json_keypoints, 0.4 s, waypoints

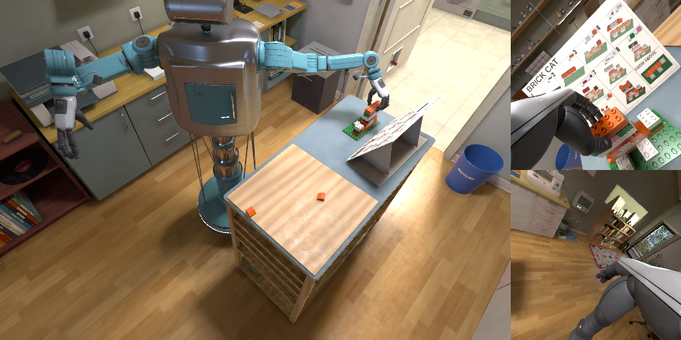R 476 -318 442, 0 0 -100, 100 0 0, 96, tips 15 -12 123, 21 106 124, 4 106 125. L -101 734 144, 0 0 -100, -68 -73 0, 33, tips 15 -20 125, 24 -68 126, 7 -69 126. Base. Camera 1047 257 1099, -60 -5 -80, -8 100 -1
{"right": {"points": [475.9, -318.1, 561.9, 417.7, -317.8, 442.0, 533.7, -317.9, 441.8], "thumb": [15.0, -11.9, 123.1], "index": [21.2, 105.6, 124.3], "middle": [4.0, 106.2, 125.3]}, "left": {"points": [-101.4, 733.8, 264.5, -119.3, 714.8, 144.4, -83.3, 753.5, 144.5], "thumb": [15.4, -20.2, 124.8], "index": [24.1, -67.5, 126.1], "middle": [6.5, -68.6, 125.5]}, "base": [0.0, 0.0, 0.000]}

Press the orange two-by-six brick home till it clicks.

{"right": {"points": [476.1, -318.3, 561.8, 417.9, -318.0, 441.9, 533.9, -318.1, 441.7]}, "left": {"points": [-87.2, 748.9, 290.7, -112.0, 722.6, 170.6, -62.5, 775.9, 170.8], "thumb": [15.4, -12.1, 124.8], "index": [24.1, -81.0, 126.1], "middle": [6.5, -80.1, 125.6]}, "base": [0.1, -0.1, 0.000]}
